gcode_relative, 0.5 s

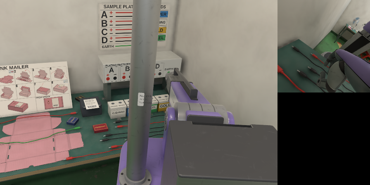R 641 -93 77, 12 -9 -99, -92 -39 -8, 5, tips 17 31 104, 18 65 105, 6 36 87, -9 32 79, -18 32 71. Base. Camera -503 182 819, 88 -1 -47, 2 -100 5

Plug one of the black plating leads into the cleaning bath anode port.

G91 G1 X-2.4 Y0.9 Z-36.6 A-2.5 B0.8 C-2.4 S5.1
